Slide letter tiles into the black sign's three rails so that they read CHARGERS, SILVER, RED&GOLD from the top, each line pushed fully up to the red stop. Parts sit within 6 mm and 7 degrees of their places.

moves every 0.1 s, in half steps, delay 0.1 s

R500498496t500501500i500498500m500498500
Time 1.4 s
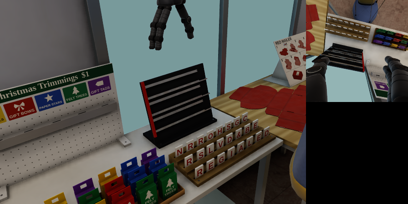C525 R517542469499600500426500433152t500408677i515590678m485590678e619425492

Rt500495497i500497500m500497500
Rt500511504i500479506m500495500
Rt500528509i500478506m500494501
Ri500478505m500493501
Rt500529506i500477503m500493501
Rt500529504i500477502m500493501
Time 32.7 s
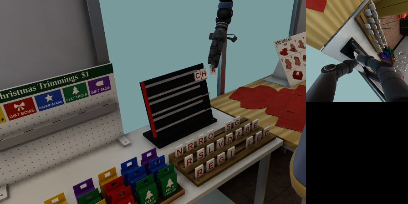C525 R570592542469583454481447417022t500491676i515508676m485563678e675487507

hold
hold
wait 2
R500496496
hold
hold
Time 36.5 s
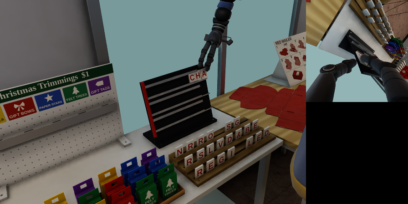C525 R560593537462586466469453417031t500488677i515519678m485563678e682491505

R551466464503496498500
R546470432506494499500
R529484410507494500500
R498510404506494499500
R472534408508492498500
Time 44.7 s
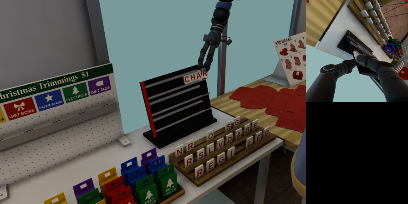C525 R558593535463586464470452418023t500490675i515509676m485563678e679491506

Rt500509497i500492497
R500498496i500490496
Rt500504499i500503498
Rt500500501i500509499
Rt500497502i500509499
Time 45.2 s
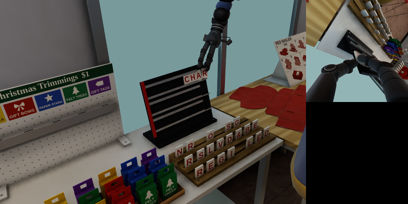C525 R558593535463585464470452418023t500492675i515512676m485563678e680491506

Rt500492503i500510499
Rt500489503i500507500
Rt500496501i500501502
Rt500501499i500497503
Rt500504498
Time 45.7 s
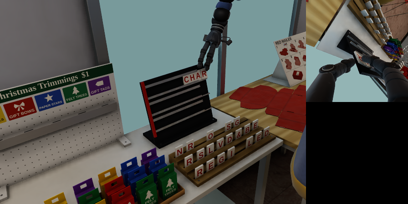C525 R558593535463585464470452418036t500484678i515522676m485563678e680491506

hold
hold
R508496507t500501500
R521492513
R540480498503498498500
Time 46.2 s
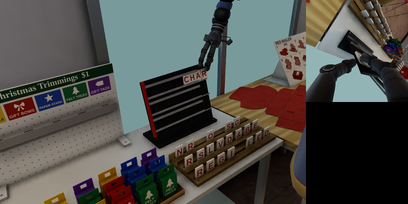C525 R560593536463585464470452418031t500487677i515519678m485563678e680491506

R553470472506496499500e549486481
R557472442509494499500e567490473
R554486421511492498500e568500470
R542518416511490498500e555510475
R531546422509490499500
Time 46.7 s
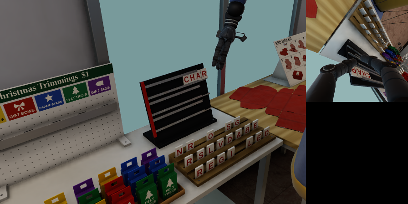C525 R573588524465589469473459413030t500488677i515519678m485563678e696489499

R525568428509490499500
R523572431511492498500
R521570432511492498500
R522572430509492499500
R525572430509492499500
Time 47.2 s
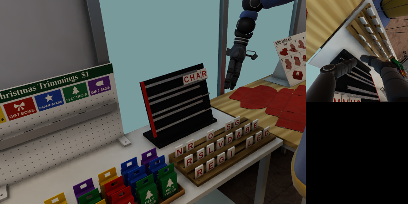C525 R580608505469592475481468407030t500488677i515519678m485563678e705495495

R522572434512492500500e513520495
R518568443512492500500e507514496
R514562455509494499500
R508548470504496500500
R506536483
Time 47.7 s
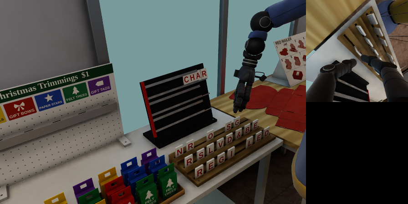C525 R585628491472594481487477404030t500488677i515519678m485563678e707500494

R504518491
hold
R499496498
hold
hold
hold
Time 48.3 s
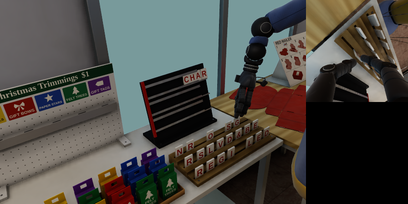C525 R586632490471594481487477403030t500488677i515519678m485563678e706502494

R499512498503500501500
R499526498
R502526496
R504518495
hold
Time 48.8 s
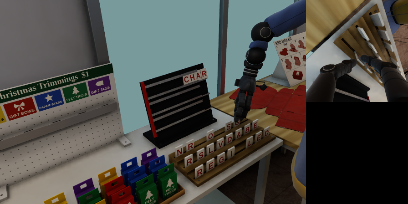C525 R586637490471594482487478403030t500488677i515519678m485563678e705503495

hold
hold
hold
Rt500505498i500488498
hold
Ri500490498
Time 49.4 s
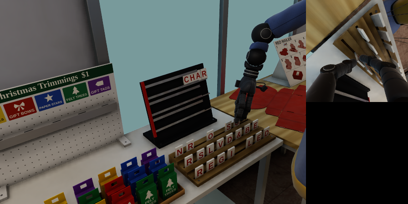C525 R586638490471594482487478403026t500490676i515513677m485563678e705504495

Rt500503498i500491497
Rt500505497i500487495
Rt500506496i500484493
Rt500508496i500483492
Rt500509496i500482491
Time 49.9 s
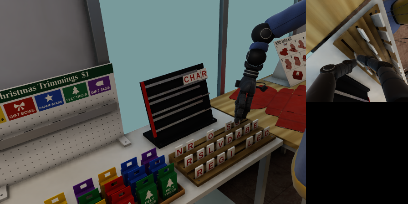C525 R586638490471594482487478403023t500490675i515508676m485563678e705504495

Rt500511496
R499498498
hold
hold
R500478496
R499456498
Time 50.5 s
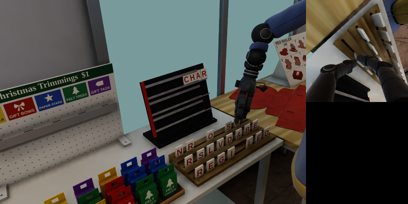C525 R586637490471594482487478403022t500490675i515508676m485563678e705504495

R498432504
R497420511496502500500e515474494
R493414532490502499500
R490420554487502498500
R487428565486502499500
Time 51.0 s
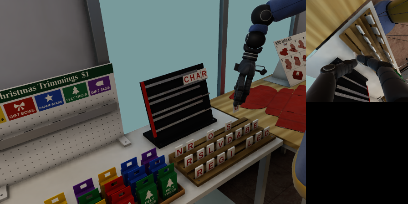C525 R585618495471593479486474404022t500490675i515508676m485563678e709498493

R486432572486502499500
R486434572486502499500
R486434572486502499500
R486434572487502498500e458476524
R484438572487504498500e449474524
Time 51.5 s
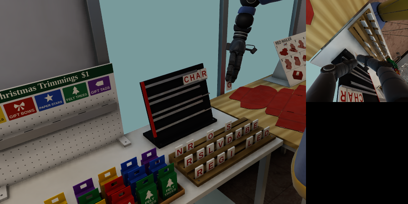C525 R582599515470589466484460410022t500490675i515508676m485563678e703494496

R477448576488504500500e437480527
R470460580488502500500e424486532
R461484573488502500500e409490534
R460504560490502499500
R467506542495502499500
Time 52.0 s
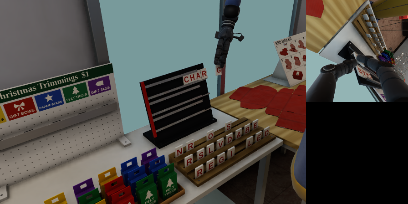C525 R574590536469584456482449416022t500490675i515508676m485563678e686488504

R477510525
R489506509500500500500
hold
hold
hold
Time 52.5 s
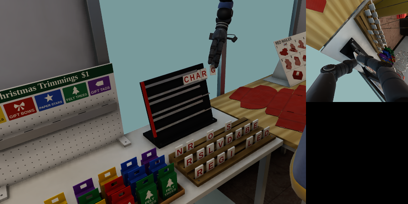C525 R570592542469583454481447417022t500490675i515508676m485563678e675489507

hold
R489498493502502499500
R479498487
R470498480501502502500
R468498477501502502500
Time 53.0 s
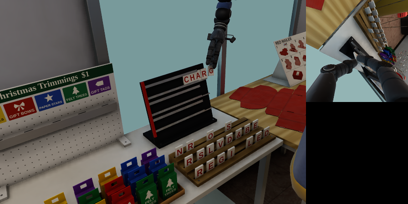C525 R566592540469584455481448417022t500490675i515508676m485563678e674489507

R471496478503506501500
R474494478504510500500
R483498482506514499500
R485498486505514501500
R491498489503510501500
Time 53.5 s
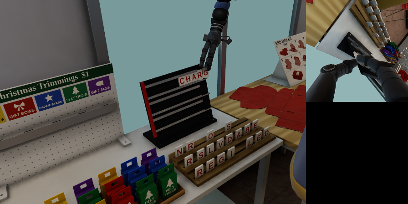C525 R559593536466585461473451417022t500490675i515508676m485563678e677491507

R494498494503506501500
Rt500503498i500497498
Rt500505498i500496498
Rt500507497i500494497
Rt500508497i500491496
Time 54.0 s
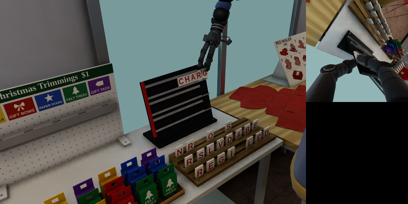C525 R558593535464586463470452417023t500491675i515509676m485563678e679492506

R500498496t500503500i500504498
Rt500500502i500509499
Rt500496503i500509498
Rt500492504i500510499
Rt500493502i500507501
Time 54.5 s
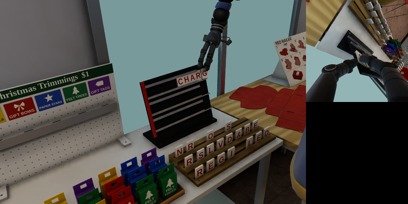C525 R558593535464586463470452417028t500490677i515517674m485563678e679492506

Rt500498500i500501503
Rt500502498i500497503
Ri500496502
hold
hold
R508496507
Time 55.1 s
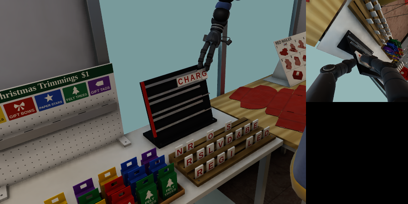C525 R558593535464586463470452417031t500488677i515519678m485563678e679492506

R521492513
R542480497502498499500
R556468470504496500500e555488480
R559470443507496500500e574488471
R559482422508494498500
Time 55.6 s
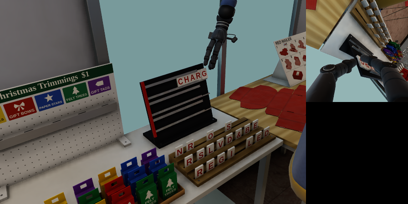C525 R567590535464586464471454416030t500488677i515518678m485563678e687490503

R556510421508492498500
R552540426509492499500
R551556432509492499500
R549560433508492498500
R549562433509492499500
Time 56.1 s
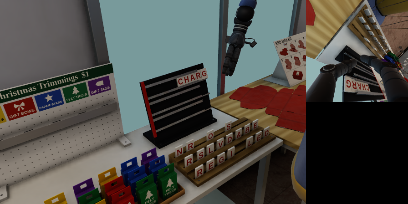C525 R582596515467590471477462411030t500488677i515518678m485563678e707494494

R549562433509494499500
R549562433509494499500e544512468
R547562434509492499500
R546562436509492499500
R546566439509494499500
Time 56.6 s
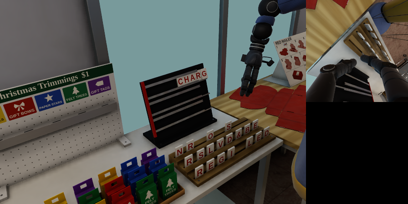C525 R596614498470592477483470406030t500488677i515518678m485563678e719498486

R537564449509494499500
R527562459507494500500
R517552477
R507538489
R503518494
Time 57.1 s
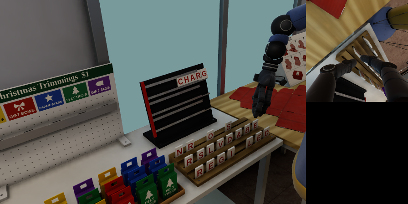C525 R604632486471594481487477404030t500488677i515518678m485563678e724502482

R501504497502500499500
hold
hold
R501512497503500501500
R500526500504500500500
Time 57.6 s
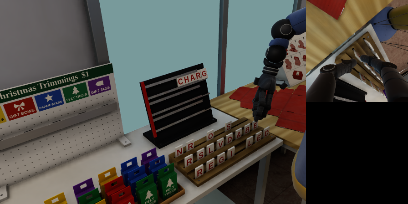C525 R605635486471594482487477403030t500488677i515518678m485563678e723503483

R502526496
R501516495
R501506495
hold
hold
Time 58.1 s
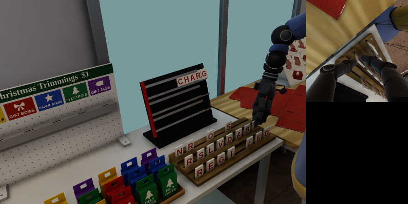C525 R605641486472594483487479403030t500488677i515518678m485563678e722504484

hold
Rt500505498i500488498
hold
Ri500490498
Rt500503498i500491497
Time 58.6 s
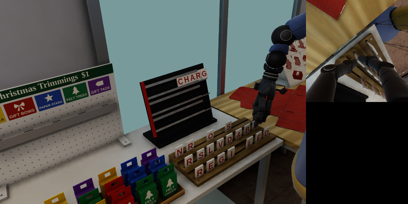C525 R605641486472594483487479403024t500490676i515511677m485563678e722504484

Rt500505497i500488495
Rt500506496i500484493
Rt500508496i500483493
R501498497t500509496i500483492
Rt500511496i500482491
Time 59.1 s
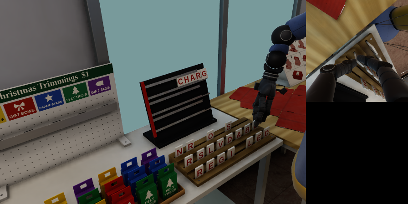C525 R605641485472594483487479403023t500490675i515508676m485563678e722504484

hold
hold
hold
R498478497
R499454498
R499430498498500501500
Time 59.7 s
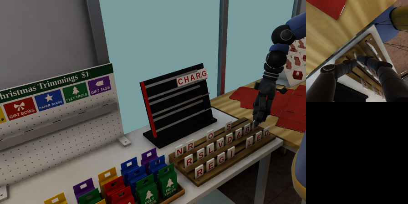C525 R605639486472594483487479403022t500490675i515508676m485563678e723504483

R496416505496502500500
R483412523492502498500
R470418545488502500500
R461430561487502501500
R458438571487502498500e454480536
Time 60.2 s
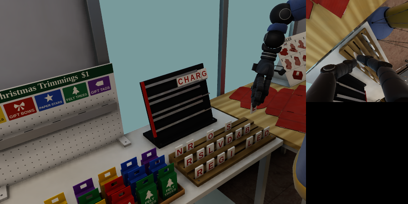C525 R602618491471593479486474405022t500490675i515508676m485563678e725501482

R458442571487502498500e445474541
R455436574488502500500
R456438572488502500500
R458444568488502500500
R456442572488502500500
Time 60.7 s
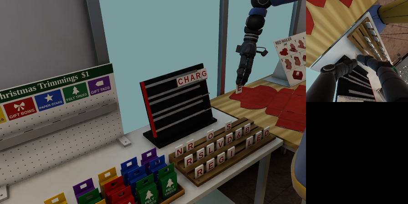C525 R591602510470590468484462409022t500490675i515508676m485563678e712495491

R456446572488502500500e428478539
R451456572488502500500e417476541
R448468574490502499500
R449490568490502499500
R453506559493502500500
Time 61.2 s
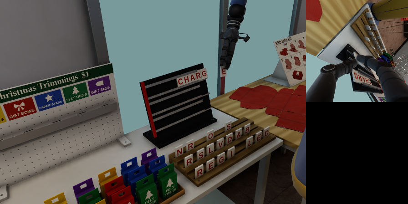C525 R578590531469585458483451414022t500490675i515508676m485563678e691490502

R466512541496502500500
R477510525
R490504510
R497498499
hold
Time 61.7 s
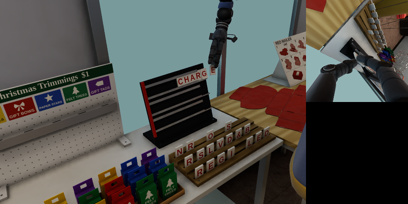C525 R570592542469583454482447417022t500490675i515508676m485563678e675491507

R498498497
hold
hold
R491496492501502497500
R480496486
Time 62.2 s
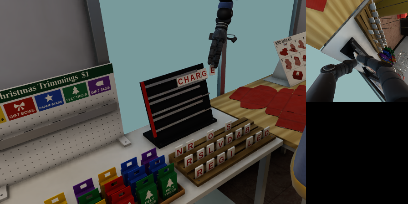C525 R569592542469583454482448417022t500490675i515508676m485563678e675491507

R472498479
R467498475500502500500
R470496476503506501500e497504499
R475496480504512500500e510504497
R482496480506514499500e519510496
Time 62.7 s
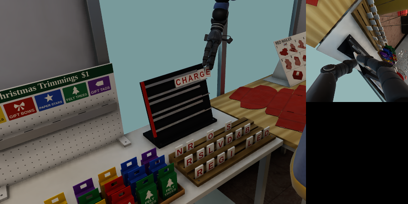C525 R562593538468584456479449417022t500490675i515508676m485563678e674491507

R484496484507514500500e520506495
R489498488504510502500e514504496
Rt500504498i500498499e501510497
R493502492500502500500t500506497
Rt500509496i500498498
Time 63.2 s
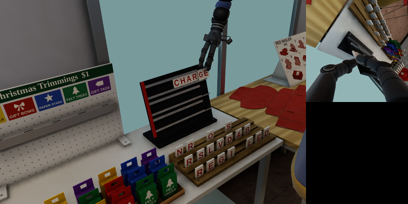C525 R559592536465586463470452417023t500489676i515507676m485563678e678492506

R493500492t500511496i500496497
Rt500512496i500495497
Rt500508499i500508500
Rt500505501i500511501
Rt500501502i500512501
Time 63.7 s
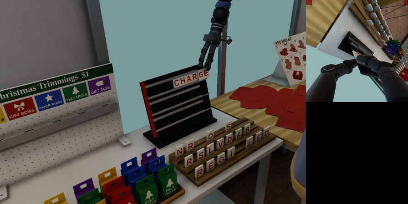C525 R559593536465586463469452418022t500491675i515510675m485563678e678492506

Rt500496503i500514502
Rt500491502i500511502
Rt500487502i500501501
Rt500486500i500495500
Rt500497499i500493500
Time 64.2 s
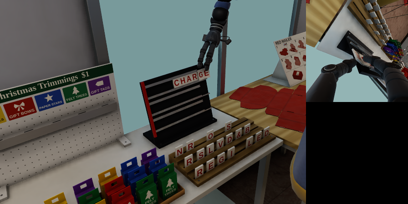C525 R558593535465586463470452418036t500486678i515526677m485563678e678492506

Rt500505498
Rt500508499i500498501
hold
Rt500503500
hold
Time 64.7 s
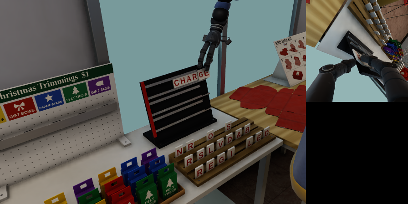C525 R558593535465586463470452418032t500487677i515519678m485563678e678493506

R502498499
R511496507
R523492512
R540478493503498501500
R552468466504496500500
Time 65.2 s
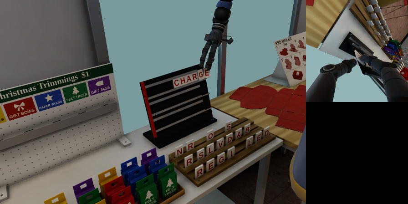C525 R562592537465586463470452418031t500488677i515519678m485563678e680492506

R545468435504496500500
R524480410507496500500
R491504404507494500500e531504489
R466528409506494499500e494506501
R450540413506494499500e481512511
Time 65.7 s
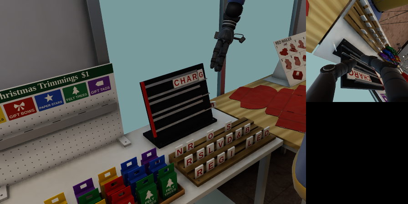C525 R567589517466588467474458413031t500488677i515519678m485563678e695492500

R448544414505494501500e475516510
R451542415505494501500
R451540415507494500500
R451542415507494500500
R448544414507494500500
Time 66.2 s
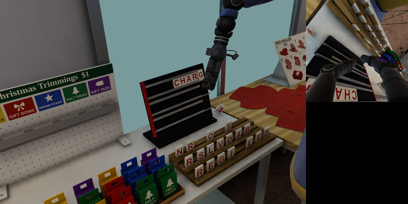C525 R554602495469591472478464409031t500488677i515519678m485563678e686496504

R449542416507494500500e446518515
R449542416508494502500e443518517
R450542418508496502500e437526515
R452544417507496500500e430530515
R449538416507494500500
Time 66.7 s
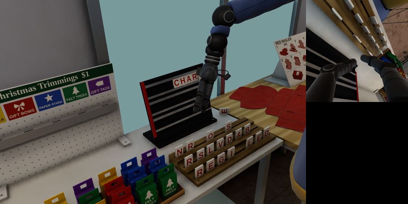C525 R539615472470592477483471406031t500488677i515519678m485563678e669502509

R452546417507494500500
R457546425505494501500
R467546438505496501500
R480540461e461526500
R490532478
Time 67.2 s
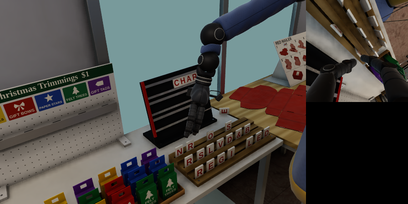C525 R528628453471594481488476404031t500488677i515519678m485563678e647511511

R497516490
hold
R499498498
hold
hold
hold
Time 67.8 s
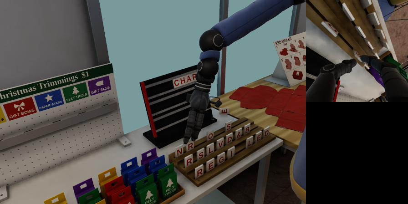C525 R527632452470594481488476404031t500488677i515519678m485563678e644513511

R503510501502500499500
R506522503504500500500
R504524500504500500500
R504518495
hold
